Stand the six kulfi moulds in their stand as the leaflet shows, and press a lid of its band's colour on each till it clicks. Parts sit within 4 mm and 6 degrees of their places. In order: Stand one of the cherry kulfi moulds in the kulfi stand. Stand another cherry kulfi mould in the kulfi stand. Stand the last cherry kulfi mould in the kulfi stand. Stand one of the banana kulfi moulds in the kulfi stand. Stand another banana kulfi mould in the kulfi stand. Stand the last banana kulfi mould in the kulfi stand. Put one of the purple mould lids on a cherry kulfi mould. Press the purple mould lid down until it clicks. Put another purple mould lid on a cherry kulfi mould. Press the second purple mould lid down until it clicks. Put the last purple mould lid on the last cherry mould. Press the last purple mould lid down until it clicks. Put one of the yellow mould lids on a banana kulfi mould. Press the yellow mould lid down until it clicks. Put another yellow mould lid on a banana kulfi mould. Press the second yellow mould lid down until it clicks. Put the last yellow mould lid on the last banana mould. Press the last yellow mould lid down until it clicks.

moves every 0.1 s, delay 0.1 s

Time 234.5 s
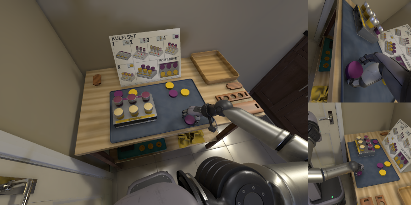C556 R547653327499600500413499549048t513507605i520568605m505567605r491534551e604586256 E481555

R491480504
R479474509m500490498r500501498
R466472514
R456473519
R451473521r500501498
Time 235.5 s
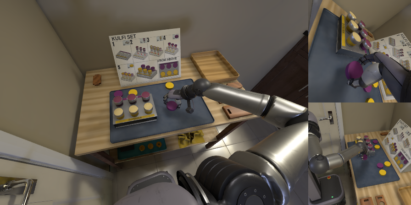C556 R517632340500600500413500549048t513507605i520568605m505567605r491536547e593569288 E481555

R447474522
R447477522
R448481521
R455486518
R465489514
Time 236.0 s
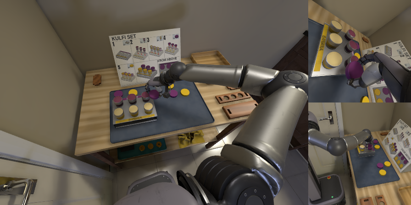C556 R494622349500600500413500549048t513507605i520568605m505567605r491536547e575557304 E481555

R479493508
hold
hold
hold
hold
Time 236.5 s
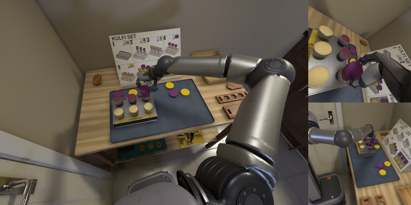C556 R487620352499600500413500549048t513507605i520568605m505567605r491536547e570556307 E481555

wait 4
R500499498
R501499498
hold
hold
hold
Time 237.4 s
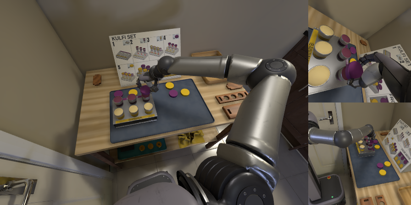C556 R488620352499600500413499550048t513507605i520568605m505567605r491536547e571556307 E481555

R499511499
R499522499
R500527499
R500522499e497509504
R500515499e498508503
R499509499e499506502
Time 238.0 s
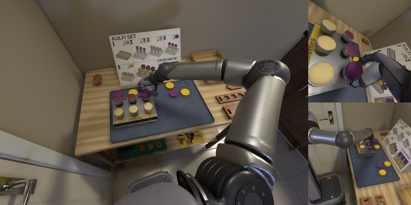C556 R488629352500600500413500549048t513507605i520568605m505567605r491536547e570559308 E481555

R499505499
hold
hold
Rt502521497
hold
Rt502516499i499492500m500492499
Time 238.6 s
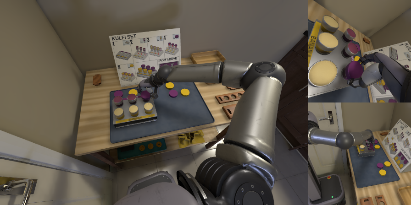C556 R488630352499600500413499549048t513507605i520568605m505567605r491536547e570559308 E481555

R500499499t500505500i500497500m500497500
Rt500499500i500501500m500501500
R500498499t499498500i500502500m500502500
R499495499t500497500i500503500m500503500
R499486499t500496500i500504500m500504500
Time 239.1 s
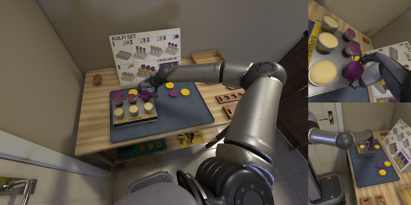C556 R488630352500600500413500550053t513505605i520571605m505570605r491536547e570559308 E481555

R496478501501500501500t500492500i500510500m500512500r500499504
R484478508504500506500t500494500m500510500
R473484515507500511500r500499505
R475496514506500511500r500499504
R485505508r500499504
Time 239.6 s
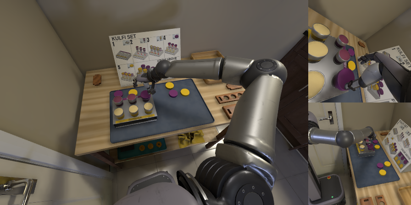C556 R481623356490599506414488549071t513497605i520581605m505581606r491534553e567558309 E481555

R495512502
R499514499
R499514498501500500500
R500515498t500502500
R500515499
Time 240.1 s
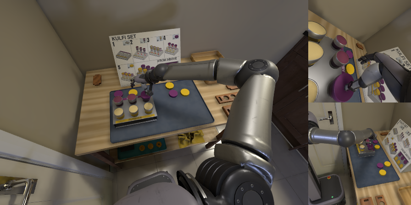C556 R479626357488599507414486549074t511495604i520581605m505581606r491534555e565559311 E481555

R501512501e501507501
R502499501t503505501e505503498
R502487501t503506501e507499496
R501484501t503506501e508497495
Rt501501501
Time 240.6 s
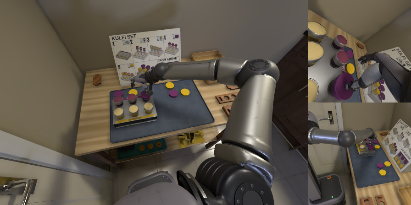C556 R480624356488599507414487549069t513500604i520581605m505581606r491534555e567558309 E481555

Rt500499500
Rt499498500
hold
R501499501499500499500t500496500i500503500m500503500
R511500504496500493500
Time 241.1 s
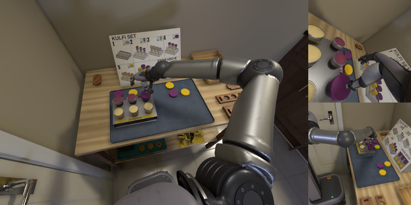C556 R480622357488599507414486549072t512497605i520582605m505582606r491534555e567558309 E481555

R523502508493499488500
R537508512494498489500
R547516514496497494500
R553522515499497498500
R554525516500497499500
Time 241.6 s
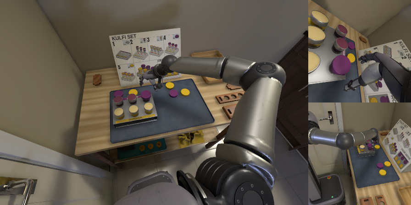C556 R496627362499600500412500547076t513495605i520584605m505584606r491534555e572562307 E481555

R553526516
R553527516500497500500
R553526515500497500500e516523490
R551525515500497500500
R543521512
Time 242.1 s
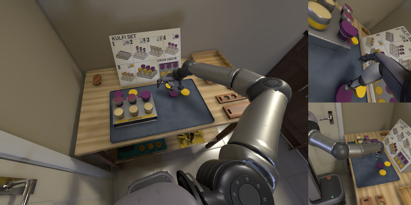C556 R522640370499600500410500543076t513495605i520584605m505584606r491534555e579571303 E481555

R533516510501498499500
R519509506
R508504502
R502501499500500500500
hold
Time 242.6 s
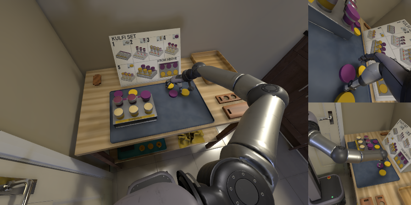C556 R528644372500600500409500542076t513495605i520584605m505584606r491534555e580574302 E481555

hold
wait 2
R499510499t500504500i500495500m500496500
R499519498
R499524498t500504500i500495500m500496500
R499521499t500503500i500495500m500495500
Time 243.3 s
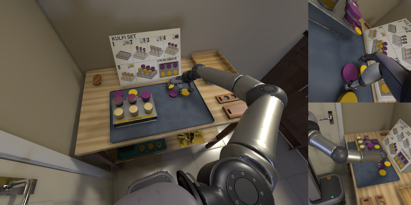C556 R528648372500600500409500542068t513499605i520579605m505580606r491534555e579576303 E481555

R499513499t500503500i500495500
Rt500503500i500495500m500495500
Rt500503500i500495500m500495500
Rt500503500i500495500m500495500
Ri500495500m500495500
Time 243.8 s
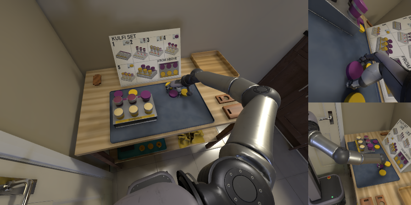C556 R528653372500600500409500542056t513503605i520571605m505573606r491534555e579577304 E481555

Rt500503500i500495500m500495500
Ri500495500m500495500
Rt500498500i500501500m500495500
Rt499500500i500499500m500499500
Rt500509500i500496500m500497499r500500499
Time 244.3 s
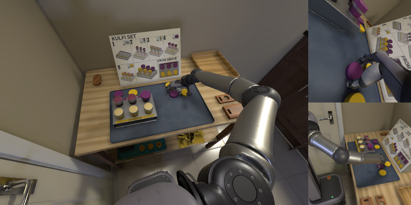C556 R528653372500600500409500542052t513502605i520568605m505567606r491534555e579577304 E481555

Rt501518499i499492499m500494498r500500497
Rt501522498i499490498m500491497
Rt501520498r500500498
R499497499t501521498i499489499m500490498r500500498
R498487499i499489499r500500498
R494475497r500500498
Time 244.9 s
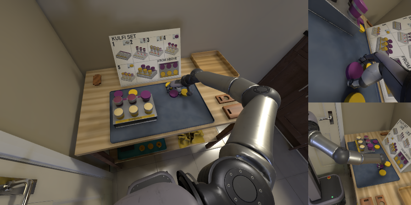C556 R528652372500600500409500542048t513506605i520566605m505567605r491534552e579577304 E481555

R484465493
R472462488500501500500r500501498
R462460484e502483498
R456460482500501500500e499484500
R453460481500501500500r500501498
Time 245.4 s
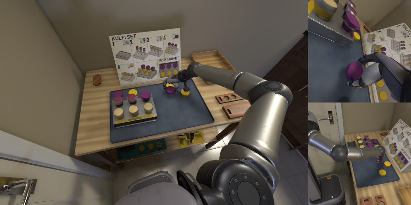C556 R518637368500600500410500543048t513506605i520566606m505566605r491535549e580569302 E481555

R452461480
R450466480
R449472479500501500500
R446481478
R443489476500501500500e471483515
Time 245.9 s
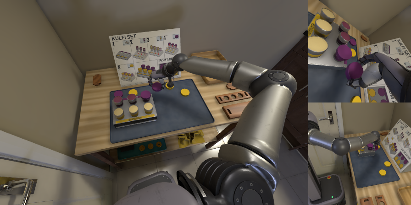C556 R497623359500600500410500544048t513506605i520566606m505566605r491535547e574560306 E481555

R441494476500501500500e466485516
R442496476e463485515
R451497480500501501500e466487512
R462497484e474490508
R478498490500501501500
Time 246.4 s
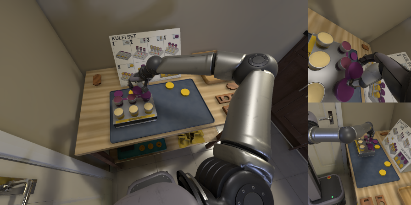C556 R474620350500600500411500545048t513506605i520566606m505566605r491535547e559554312 E481555

hold
R497499498
hold
hold
hold
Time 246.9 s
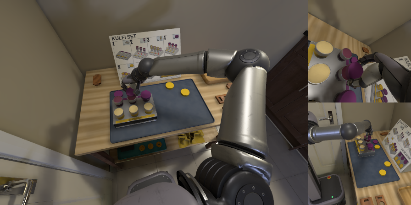C556 R470620348499600500411499546048t513506605i520566606m505566605r491535547e557553312 E481555

hold
R497512498
R495523497t502521498r500501500
R495527497
R497521498
R499514499500500500500
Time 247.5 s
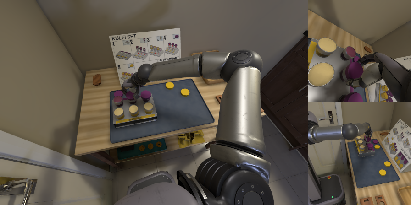C556 R469628347499600500411499546048t513506605i520566606m505566605r491536547e555555314 E481555

R499510499
hold
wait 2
R500499499t501516499i499492499m500493499
Rt500505500i500497500m500497500
R500498499t500499500i500501500m500501500
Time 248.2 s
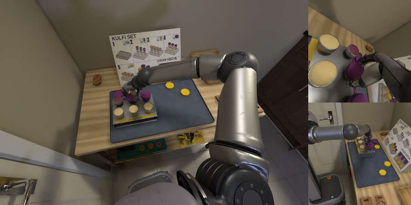C556 R469630347499600500411499546049t513505605i520566606m505567605r491536547e554556314 E481555

R499495499t500498500i500502500m500502500
R499486499t500497500i500503500m500503500e505498498
R497478501t500496500i500504500m500504500
R485478508504500506500t500492500i500513500m500512500r500499504
R473484515507500512500t500495500
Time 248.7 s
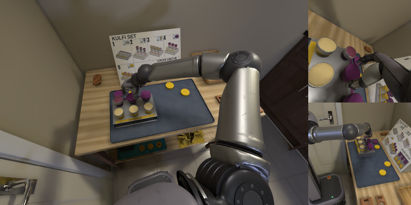C556 R467625348498600501411498546062t513499605i520574606m505574606r491536548e554555314 E481555

R474495514507500512500t500499500r500499504
R485505508r500499504
R496512501r500499504
R499514499
R500515499500500500500
